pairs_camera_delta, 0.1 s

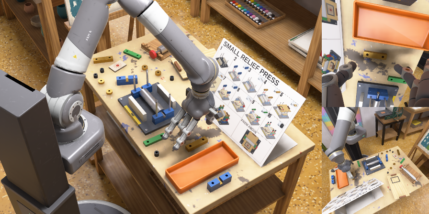R 131 76 1628, -1 70 72, -78 44 -44, 99, tips 0 -62 176, 30 124 157, 0 60 178, -30 125 157. Base. Camera 1305, 0 -71 -71

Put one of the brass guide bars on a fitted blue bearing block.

position x=+3 y=+21 z=+15 rotation rx=-0.5 ry=+4.2 rz=+3.5 grip=+1 thumb thumb_x=+0 thumb_y=+0 thumb_z=+0 index index_x=+0 index_y=+0 index_z=+0 middle middle_x=+0 middle_y=+0 middle_z=+0 ring ring_x=+0 ring_y=-1 ring_z=+0 | base forward=+0 left=+0 turn_left=+0.0
